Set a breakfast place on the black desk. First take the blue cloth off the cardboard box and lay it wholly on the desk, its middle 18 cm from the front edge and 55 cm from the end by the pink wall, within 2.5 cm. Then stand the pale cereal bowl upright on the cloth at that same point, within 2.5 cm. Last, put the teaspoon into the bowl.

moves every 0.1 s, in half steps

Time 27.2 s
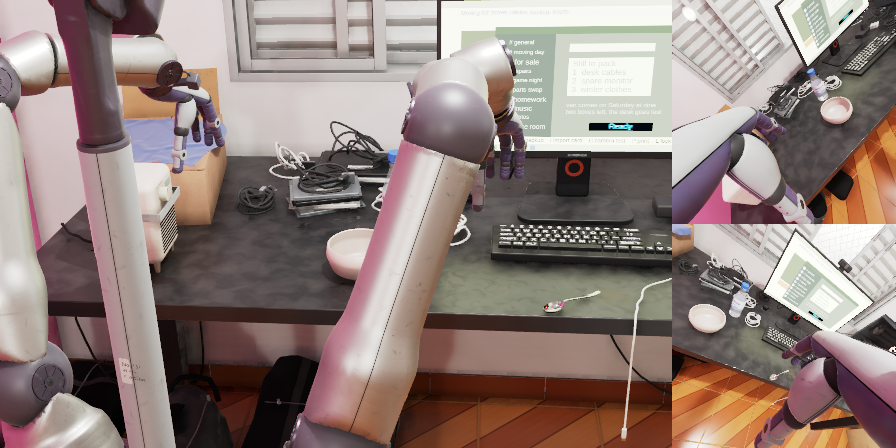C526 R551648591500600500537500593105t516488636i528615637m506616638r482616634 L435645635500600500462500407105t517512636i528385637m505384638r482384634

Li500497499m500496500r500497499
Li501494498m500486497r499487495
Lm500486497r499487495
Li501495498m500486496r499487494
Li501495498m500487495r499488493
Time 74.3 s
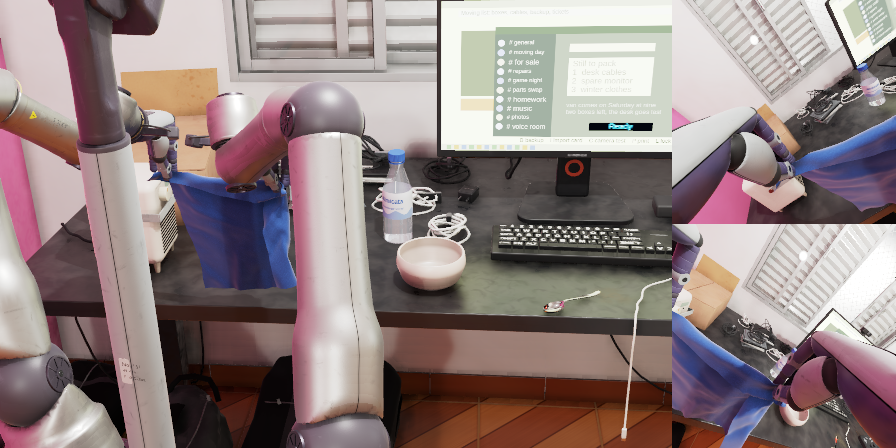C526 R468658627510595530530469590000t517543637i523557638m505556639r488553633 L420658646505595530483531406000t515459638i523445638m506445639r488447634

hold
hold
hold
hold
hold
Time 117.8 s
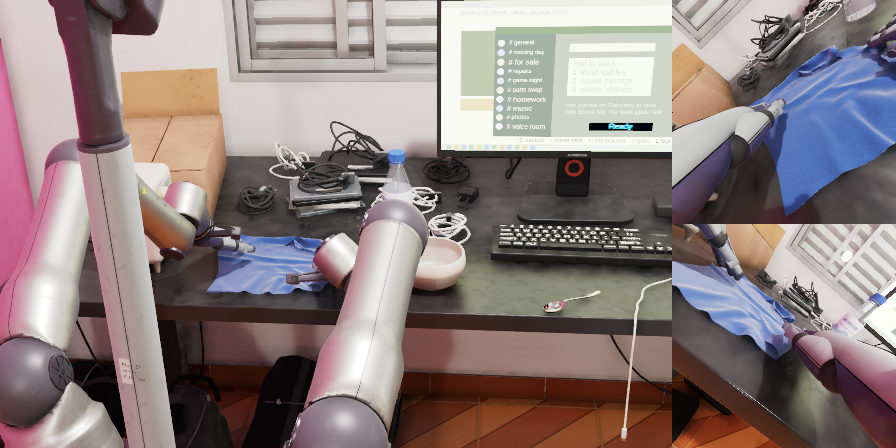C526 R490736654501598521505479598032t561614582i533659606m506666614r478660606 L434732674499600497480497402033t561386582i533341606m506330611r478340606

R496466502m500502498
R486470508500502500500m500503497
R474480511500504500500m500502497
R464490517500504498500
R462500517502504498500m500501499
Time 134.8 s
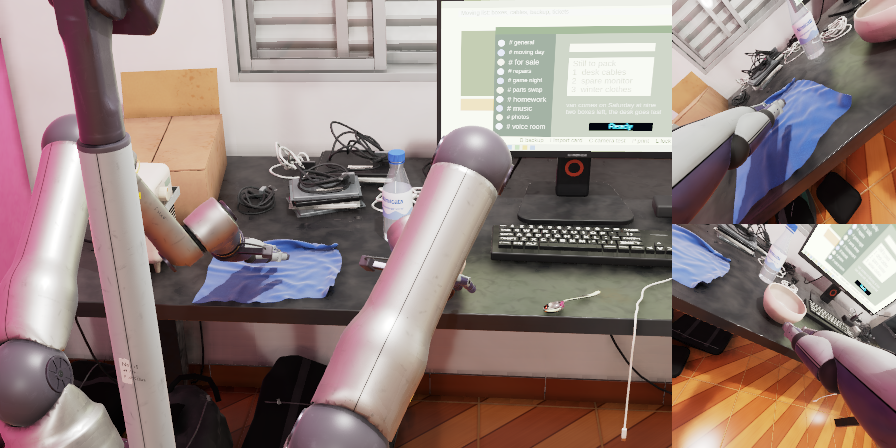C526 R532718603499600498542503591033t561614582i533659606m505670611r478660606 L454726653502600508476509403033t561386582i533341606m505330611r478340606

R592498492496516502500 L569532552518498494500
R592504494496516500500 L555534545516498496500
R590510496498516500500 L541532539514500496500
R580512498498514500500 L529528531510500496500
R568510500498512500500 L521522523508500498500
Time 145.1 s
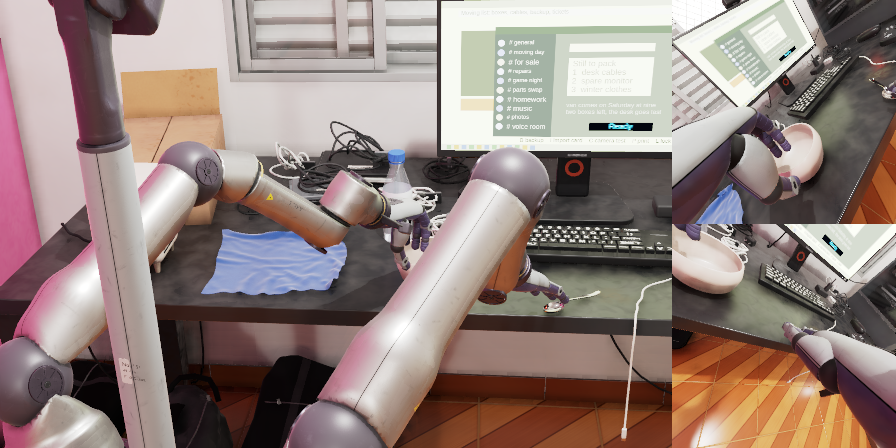C526 R565721602497600495559506580033t561614582i533659606m505670611r478660606 L527707647516597521444526421038t517476637i525421638m506421638r486420634

L510552506
L508546508
L506532506
L504520504
L502514504
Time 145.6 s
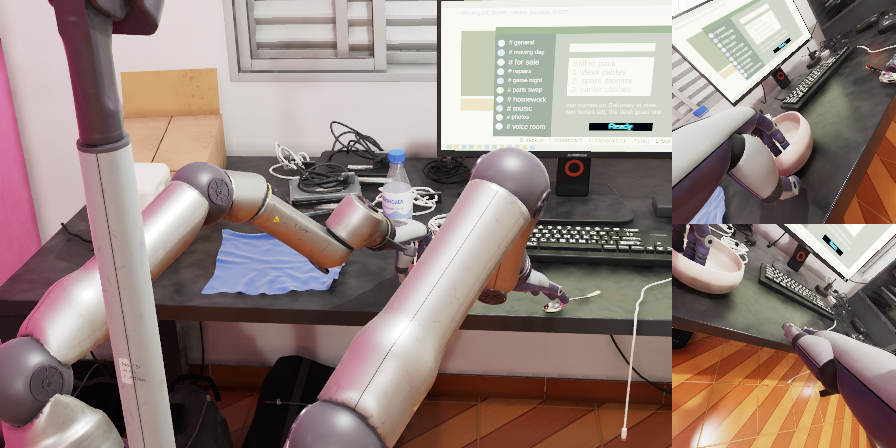C526 R565721602497600495559506580033t561614582i533659606m505670611r478660606 L529718648516597521444526421038t517476637i525421638m506421638r486420634

hold
hold
hold
L502500500t500496500i500505500m500505500r500506500
hold
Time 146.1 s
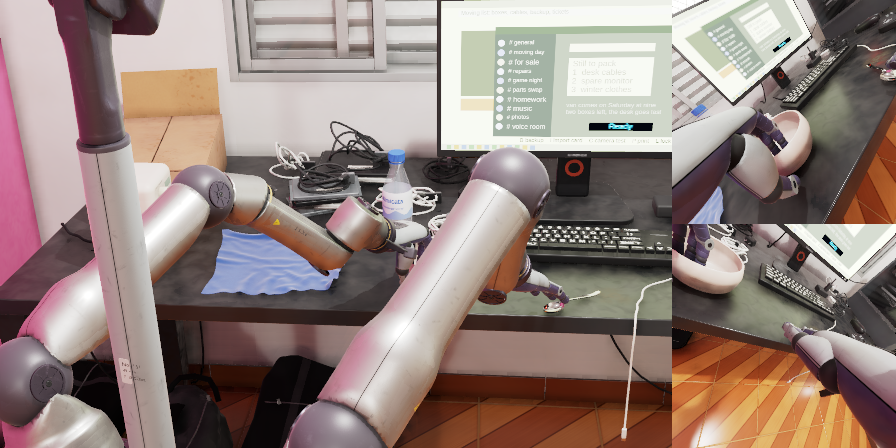C526 R565721602497600495559506580033t561614582i533659606m505670611r478660606 L529719649516596521444526421033t517474637i525424638m506424638r486424634

Lt500496500i500505500m500505500r501506500
Lt500497500i500505500m500505500r501506500
Lt500497500i500505500m500505500r501506500
Lt500497500i500505500m500505500r501506500
Lt500496500i500505500m500505500r501506500
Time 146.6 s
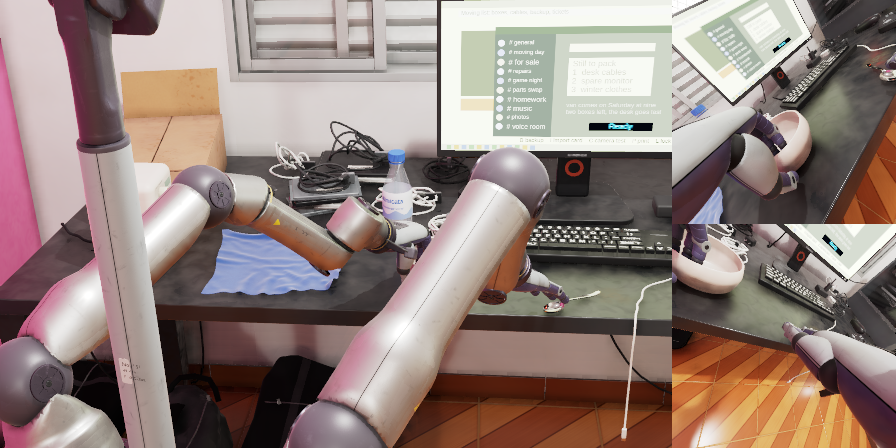C526 R565721602497600495559506580033t561614582i533659606m505670611r478660606 L529719649516596521444526421021t517469637i524432638m505432638r487433634

Lt500496500i500505500m500505500r501506500
Lt500496500i500505500m500505500r501506500
Lt500496500i500505500m500505500r501506500
Lt500496500i500505500m500505500r500501499
Lt499496500i500505500m500505500r500500499
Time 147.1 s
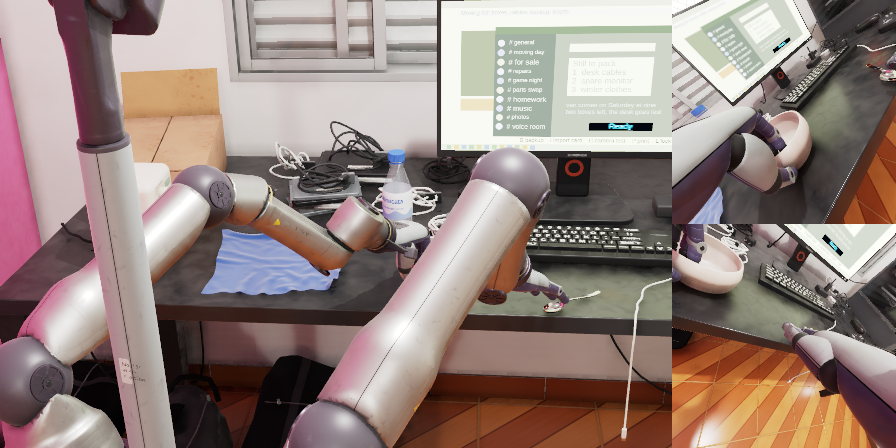C526 R565721602497600495559506580033t561614582i533659606m505670611r478660606 L529719649516596521444526421006t517463637i523440638m505440638r487439634

Lt499496500i500505500m500505500
Lt500495499i500502499m500501499r500501500
Lt501487496i500506497m500502498r500502499
Lt502482493i499508495m500503497r500503499
Lt502481493i499510496m500504498r500504498
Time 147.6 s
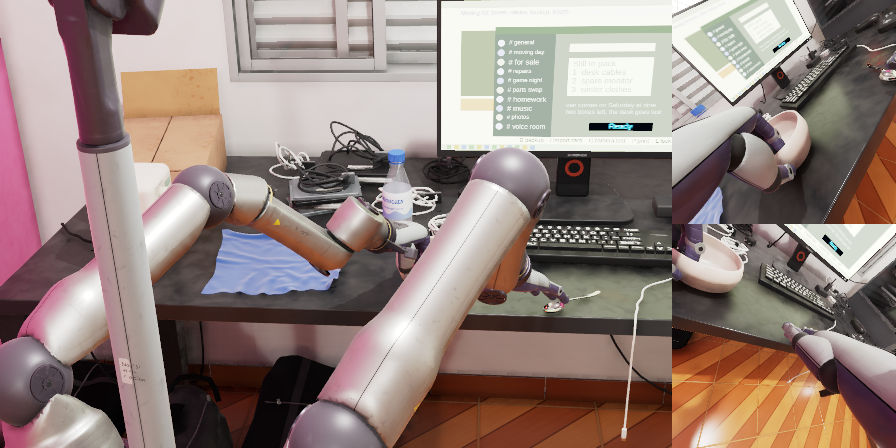C526 R565721602497600495559506580033t561614582i533659606m505670611r478660606 L529719649516596521444526421000t517459636i523443637m505444636r487439634

Lt502481492i499511495m500504498
Lt502478491i499513494m500505497r500505498
Lt502476489i499515493m500506497
Lt503475489i499515493
L498490500502500500500
L498474498504500498500
L494460500504500498500
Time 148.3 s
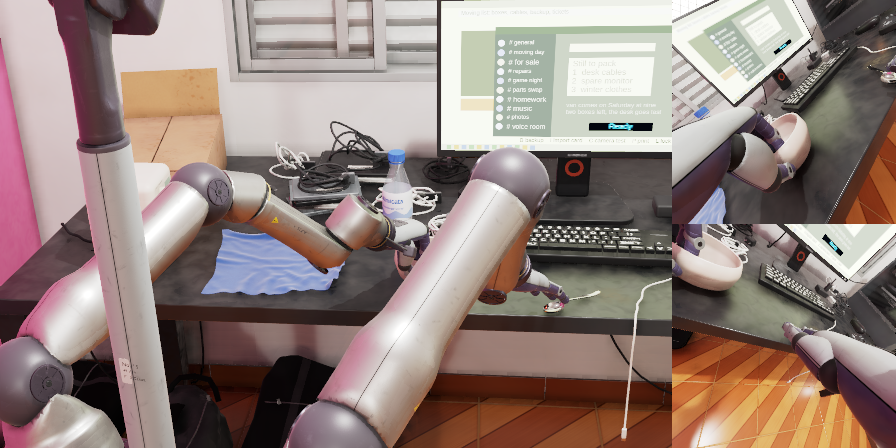C526 R565721602497600495559506580033t561614582i533659606m505670611r478660606 L529716649516596522444528422000t517458636i523443637m506444636r487440633

L486452504504498496500
L466454513506492496500
L439472524504488498500
L419488532502484498500
L407496538500480500500
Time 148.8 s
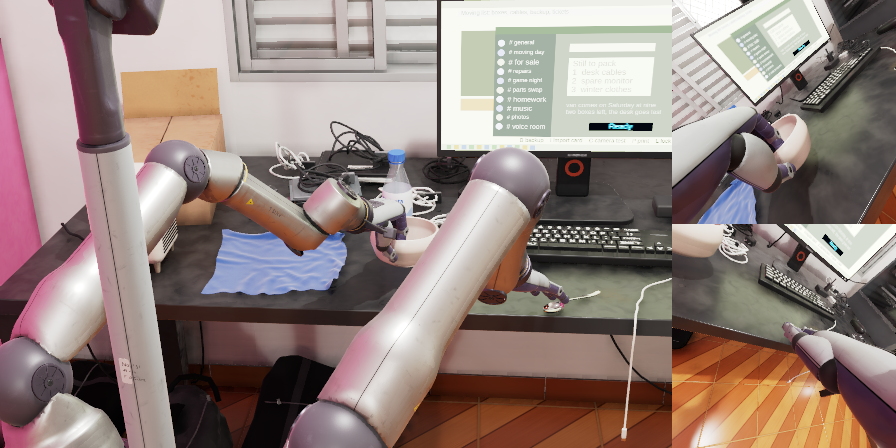C526 R565721602497600495559506580033t561614582i533659606m506670611r478660606 L516708654516595527452532418000t517458636i523443637m506444636r487440633

L403498538500480500500
L403500538500480500500
L401500537500480500500t501476489r500505498
L403500538500482500500
L401500539500480500500
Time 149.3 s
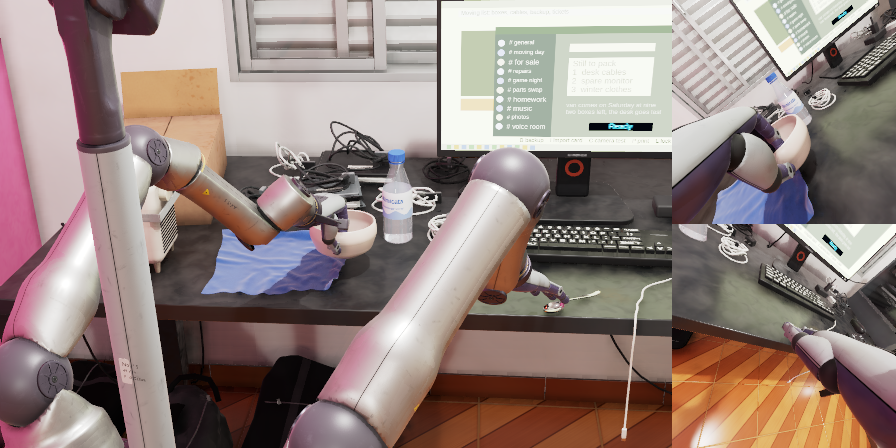C526 R565721602497600495559506580033t561614582i533659606m506670611r478660606 L490708664512595529468531411000t517458635i523443637m505445636r487441633

L403500540500480502500
L405500538500480502500
L405502536500480500500
L421508530502484500500
L454516519502490500500
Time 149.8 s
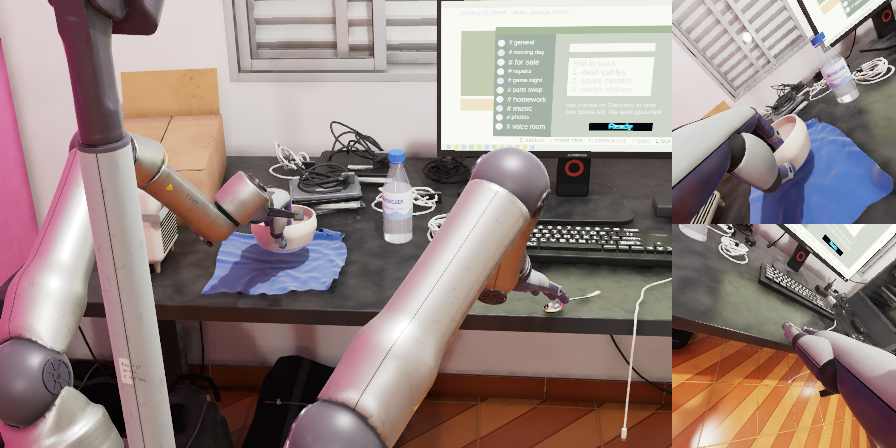C526 R565721602497600495559506580033t561614582i533659606m505670611r478660606 L464709674506595531484531406000t517458635i523443637m505445636r487441633

L480524507
L492524504500498502500
L498516502
L502506500502500500500
hold
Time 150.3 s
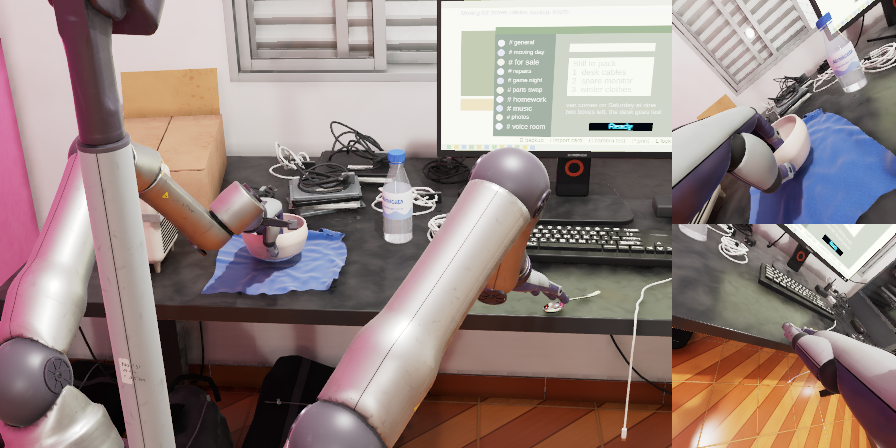C526 R565721602497600495559506580033t561614582i533659606m506670611r478660606 L461714675505595531486531406000t517458635i523443637m505445636r487441633

hold
hold
L502506500
L502512500
L502516500
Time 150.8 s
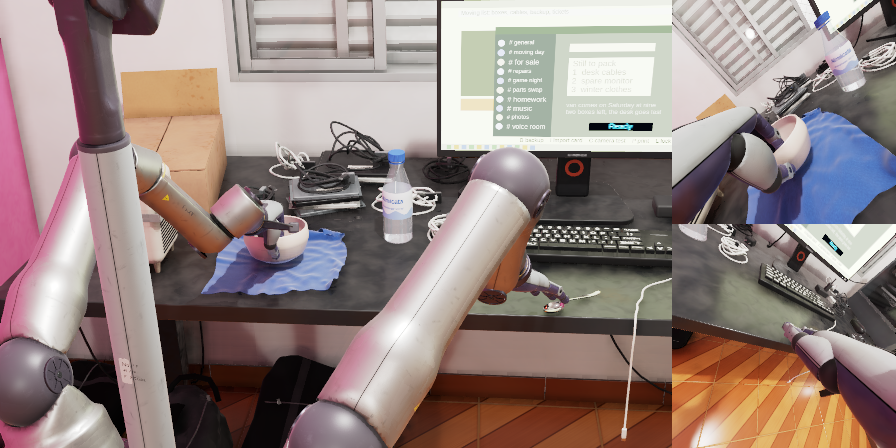C526 R565721602497600495559506580033t561614582i533659606m506670611r478660606 L462716675505595531486531406000t517458635i523443637m505445636r487441633

L500514502t500476490
L502514502
L502510500
hold
hold
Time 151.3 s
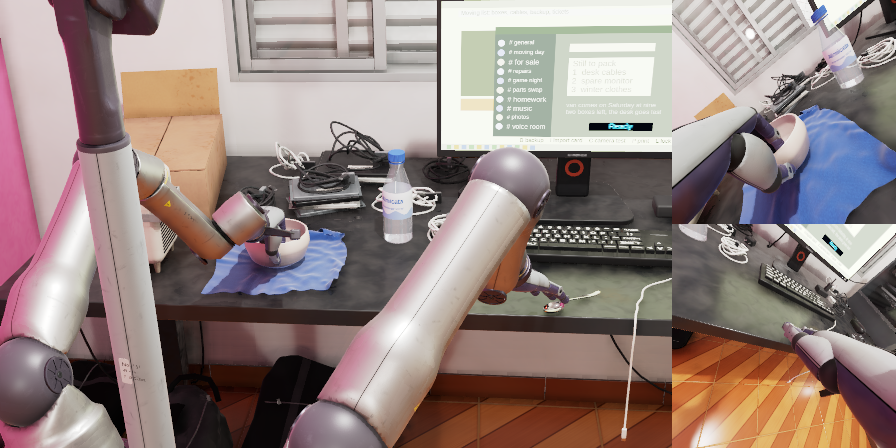C526 R565721602497600495559506580033t561614582i533659606m506670611r478660606 L462719675505595531486532406000t517458636i523443637m506445636r488441633

hold
L500502500t500488496i499508497m500503499r500502499
Lt500500499i500499500m500501500r500501500
Lt500501500m500499500r500499500
Lt500501500i500498500m500498500r500498500
Lt500501500i500498500m500497500r500497500
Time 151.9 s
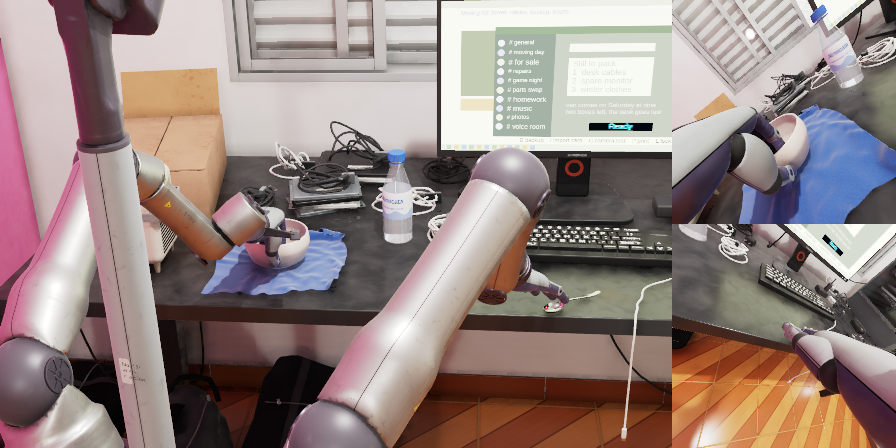C526 R565721602497600495559506580033t561614582i533659606m506670611r478660606 L462719675505595531486532406002t517461636i523441637m505444636r487440633

Lt500501500i500497500m500497500r500497500
Lt500509500i501490500m500488500r499491500
Lt500512501i501487501m500485501r499491500
Lt500509500m500488501r499490500
Lt499503500i501495500m500494501r499493501
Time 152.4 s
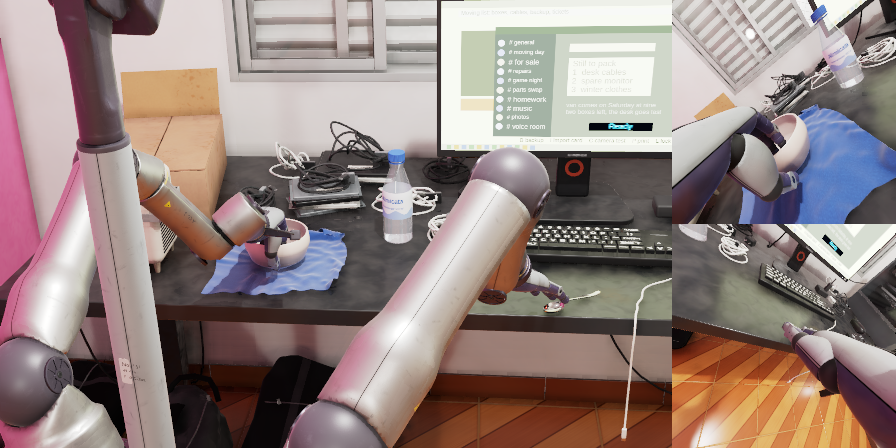C526 R565721602497600495559506580033t561614582i533659606m506670611r478660606 L462719675505595531486532406027t517472636i524428638m505428637r486429633

Li500498500
hold
Lm500499500
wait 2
L498486496
L498468490
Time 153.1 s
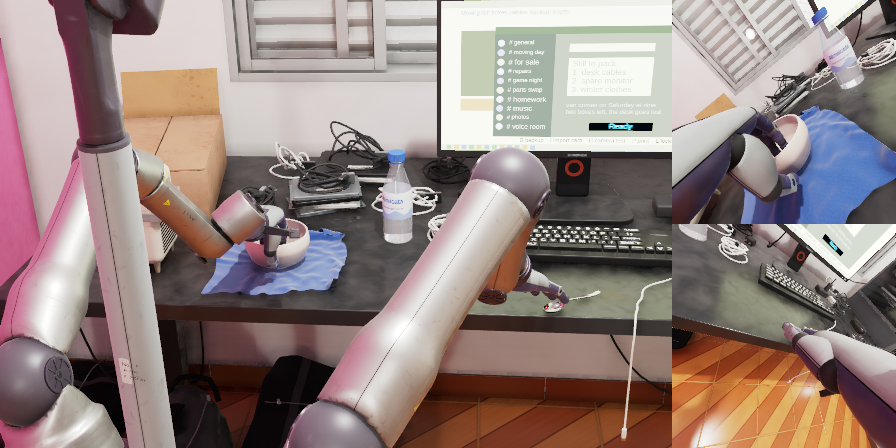C526 R565721602497600495559506580033t561614582i533659606m506670611r478660606 L462717675505595531486532406030t516472636i525426638m506425638r486425634

L498452484
L494446482
L481448477498498500500
L465458473494496500500
L441470470492494500500
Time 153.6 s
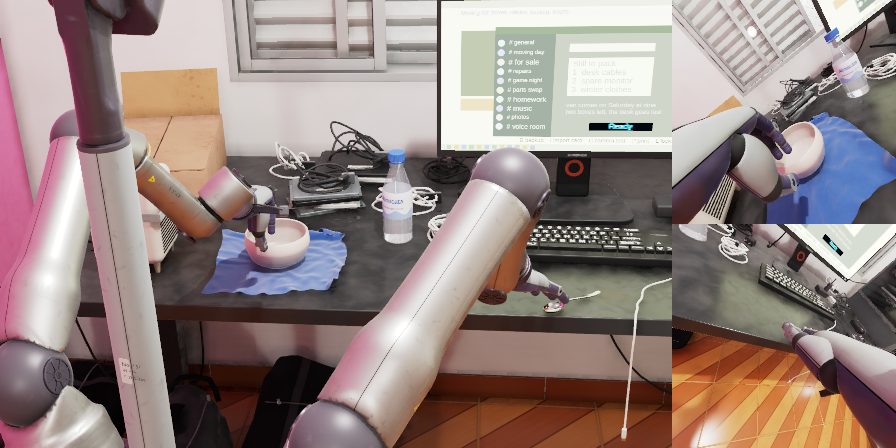C526 R565721602497600495559506580033t561614582i533659606m506670611r478660606 L456704668505596529488530405030t516472636i525426638m506425638r486425634

L419482468490492502500
R506502504500496500500 L409488466490490502500
R516504510500492500500 L409488464490488502500
R522508515500490500500 L407488464488488502500
R526510517502488500500 L407490466488490500500
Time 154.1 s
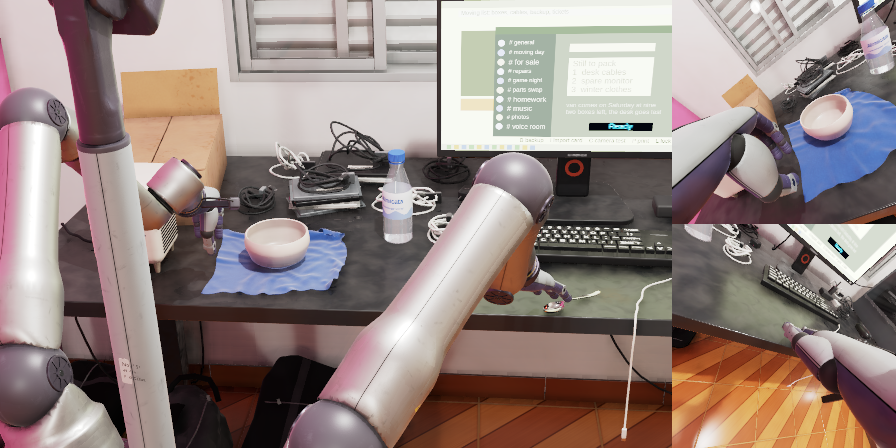C526 R568723604497600495554506584033t561614582i533659606m505670611r478660606 L431700658502598521497521402030t516472636i525426638m506425638r486425634

R524512517502490498500 L405490466488490500500
R518514512500492498500 L409488466488490502500
R510514506500496500500 L421490470490490502500
R506512502 L435492474492492502500
R502512502 L448494481494494502500
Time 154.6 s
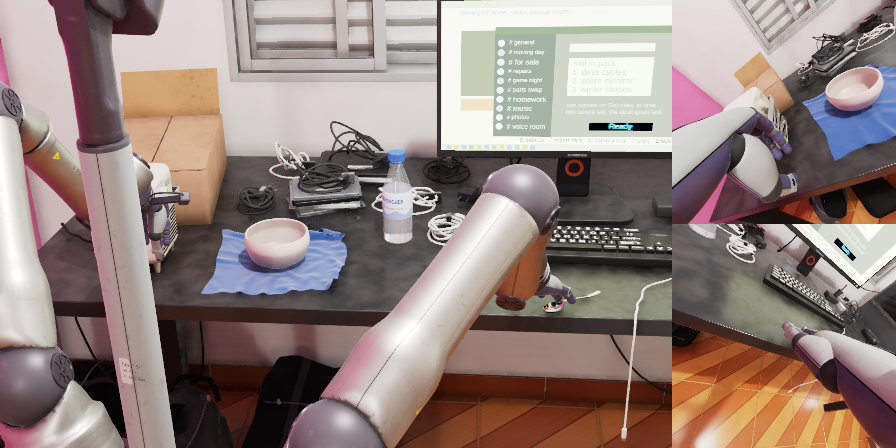C526 R572726606497600495550506586033t561614582i533659606m505670611r478660606 L409698650500599512505512401030t516472636i525426638m505425638r486425634

R500508502 L464496485496496500500
R500504500 L482498494
hold
L500500500
hold
Lt500500501i500499500
Lt500504501i500494501m500503499r500501499
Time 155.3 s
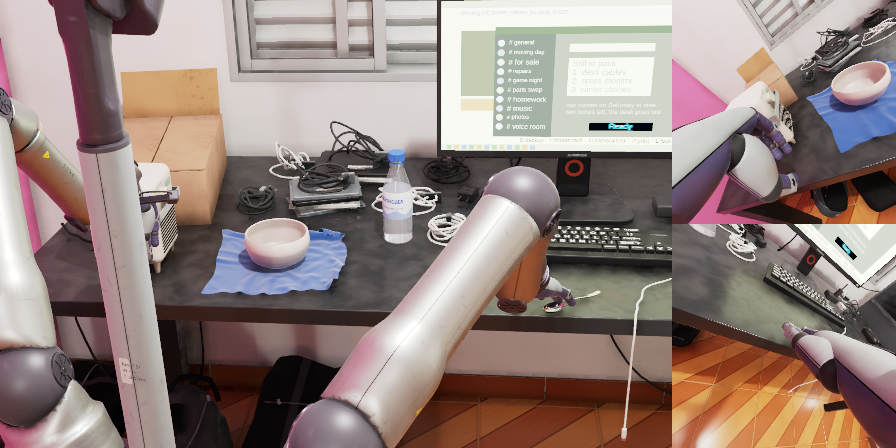C526 R572727606497600495550506586033t561614582i533659606m506670611r478660606 L406697648500599511507511401030t516472637i525426638m506425638r486425634

Lt500516503i502481503m500515492r501512495
Lt501527501i503469501m500527480r502524485
Lt501529499i503470498m500529472r503534472
Lt500525497i502480497m500520476r502530463
Lr501518472
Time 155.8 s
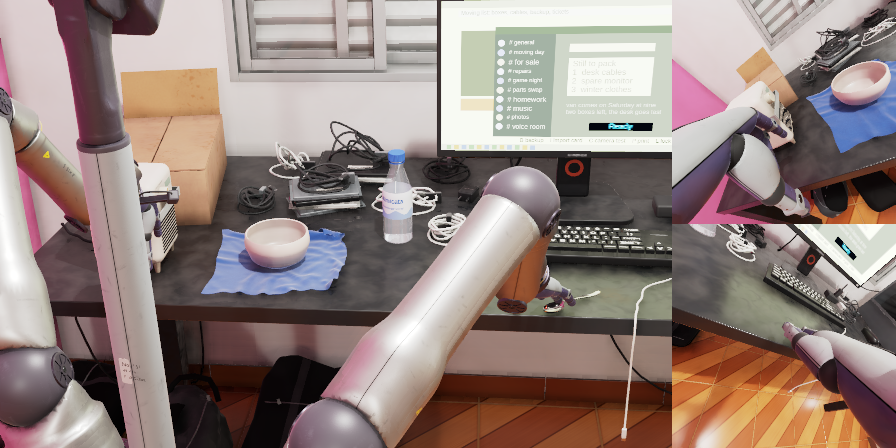C526 R572727606497600495550506586033t561614582i533659606m506670611r478660606 L406697648500599511507511401065t517506637i528389638m505459609r489462605

Lm500505491
Lm500503493r500502494
hold
Lt500492502i500503501
R500506500 Lt500486502i499508501
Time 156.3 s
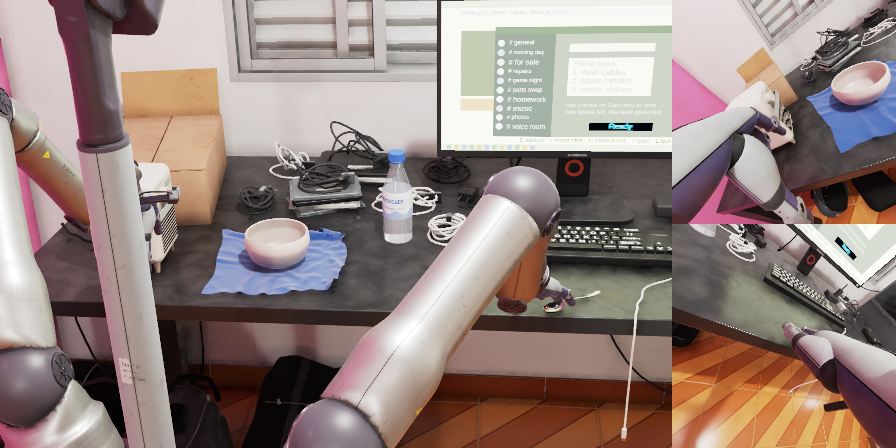C526 R572727606497600495550506586033t561614582i533659606m506670611r478660606 L406697648500599511507511401069t516511636i528387638m505464599r489469588

R498512500 Lt500484501i499511500
R498512500 Lt500489500i499510500
R498508500 Lt500493498i499510500
R498504500 Lt501492492i499511493
Lt501487481i500510489
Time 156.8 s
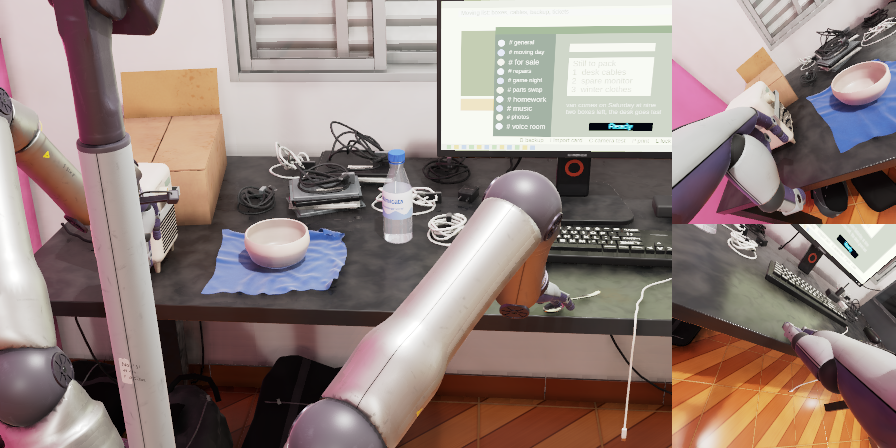C526 R571729606497600495550506586033t561614582i533659606m505670611r478660606 L406697649500599511507511401039t517490635i527405637m506464599r489469588

Lt500489482i499511481
Lt499491487i499512482
Lt499491493i499511488
Lt500489496i499510495
Lt500495498
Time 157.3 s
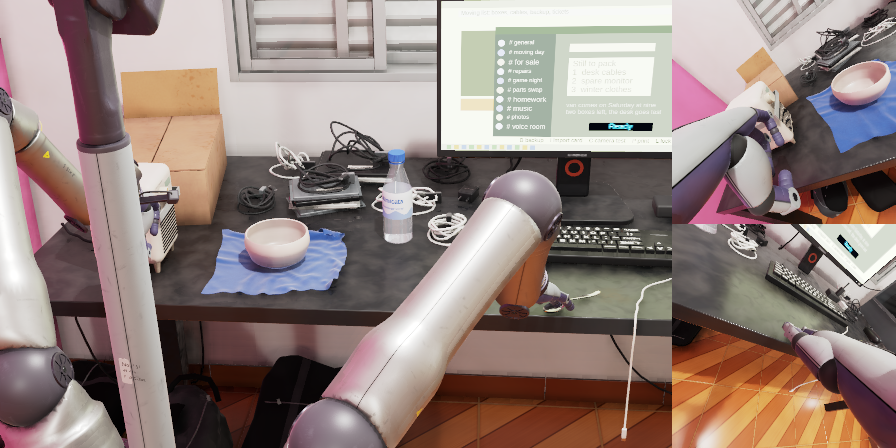C526 R571729606497600495550506586033t561614582i533659606m505670611r478660606 L406697648500599511507511401012t517472614i525423615m505464599r489469588

Lt500498499i499506500
R500502500 Lt500499499i499505499
Li500503500
R500502500 Lt500501500
Lt501499499i500503498m500500498r500501498
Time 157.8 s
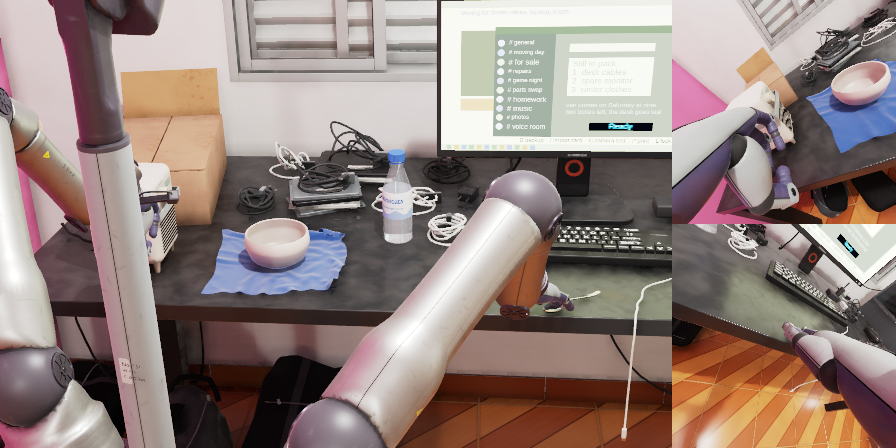C526 R571730606497600495550506586033t561614582i533659606m506670611r478660606 L406697648500599511507511401006t517469613i525430614m506464599r489469588

R500502500 Lt500499500i500501500m500500499r500501500
Lt500498500i500502499m500500499r500501499
Li500499501m500500501r500500501
hold
hold
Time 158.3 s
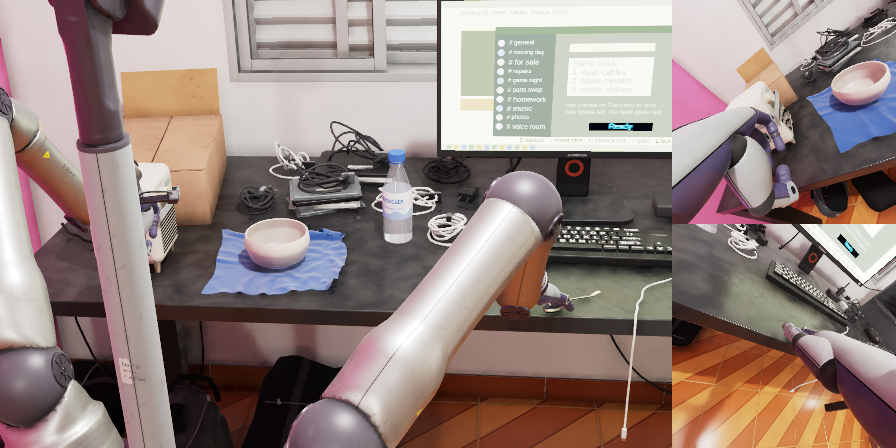C526 R571730606497600495550506586034t561614582i533659606m505670611r478660606 L406697648500599511507511401004t517468613i525431614m506464598r489470588

Li500499500
R500502500
R500504500
R500506500
R500508500
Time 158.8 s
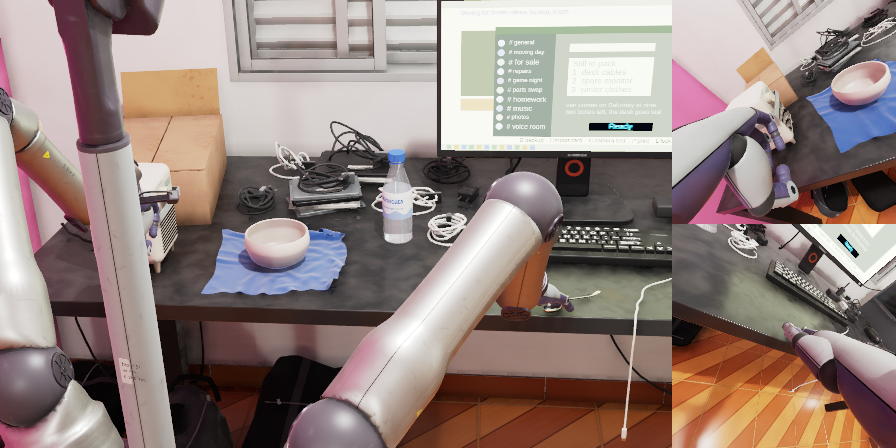C526 R571730606497600495550505586034t561614582i533659606m506671610r478660606 L406697648500599511507511401004t517468613i525430614m506464598r489470588

R500500500
Rm500498502
hold
hold
Rm500499502
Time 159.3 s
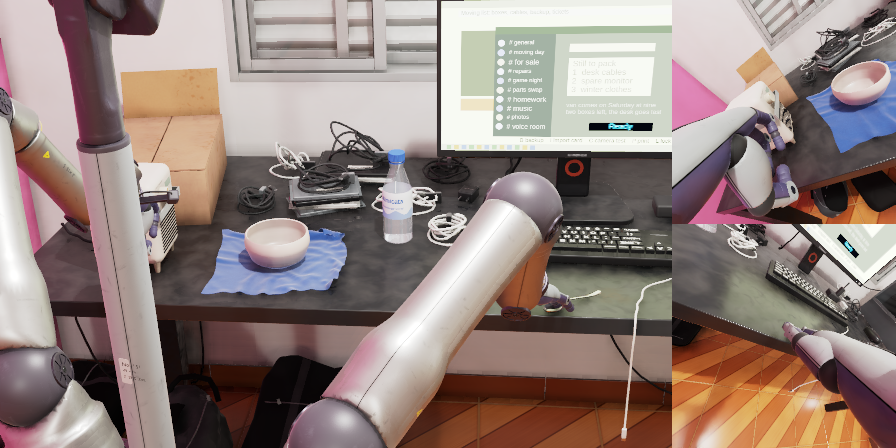C526 R571730606497600495550505586034t561614582i533659606m505670610r478660606 L406697648500599511507511401004t517468613i525430614m505464598r489470588

Rm500498502
Rm500498502
Rm500499501
R494502504m500499502
R486504512500502500500
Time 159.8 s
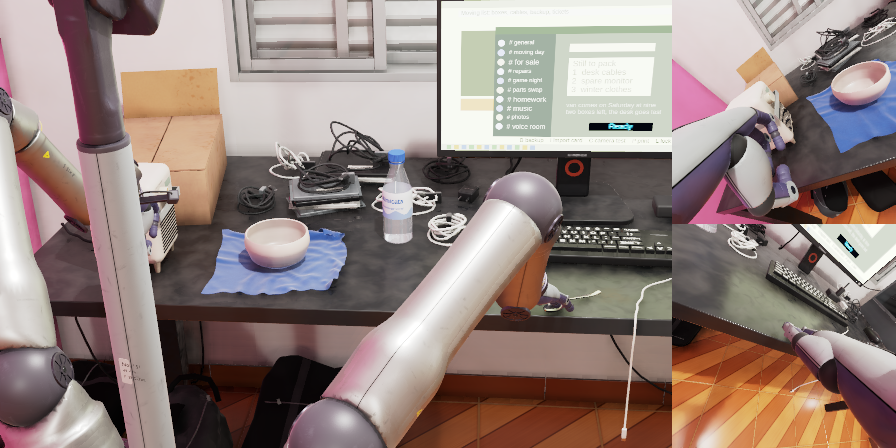C526 R571730607497600495550505586034t561614582i533659606m506670610r478660606 L406697648500599511507511401004t517468613i525430614m505464598r489470588

R475502521500504500500
R467502529500506500500m500499500
R461502531500508500500m500501499
R459502527500508500500m500500499
R457500523500506500500
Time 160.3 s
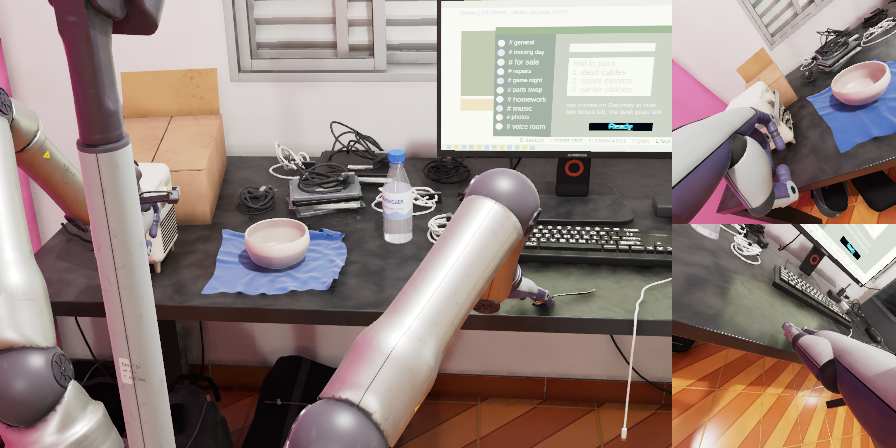C526 R562731614497600496555505583034t561614582i533659606m505670611r478660606 L406697648500599511507511401004t517468613i525430614m505464598r489470588

R456502519500506500500
R452502517500508500500m500501500
R452502515500508500500m500499502
R450502515500508500500m500500501
R452502515500508500500
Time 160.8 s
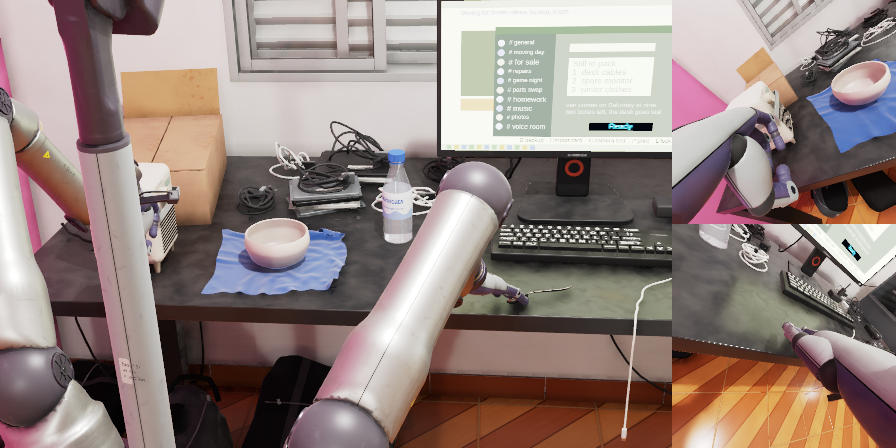C526 R549731618497600496562505579034t561614582i533659606m505670611r478660606 L406697648500599511507511401004t517468613i525430614m505464598r489470588

R456502513500506500500
R464502511500504500500m500498502
R470502511500504500500m500497503
R476502509500504500500m500498501
R486502504m500499500
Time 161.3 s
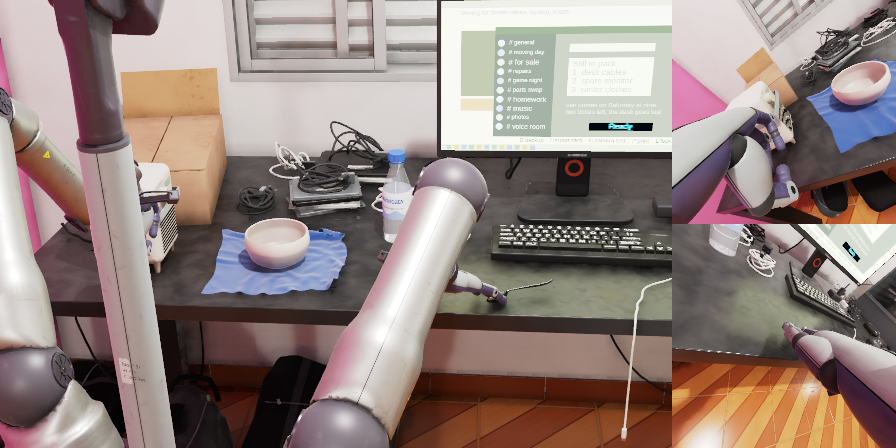C526 R540731622497600497565504576033t561614582i533659606m506669612r478660606 L406697648500599511507511401004t517468613i525430614m505464598r489470588

hold
R500500500m500499501
Rm500500501
hold
R500496498m500499502
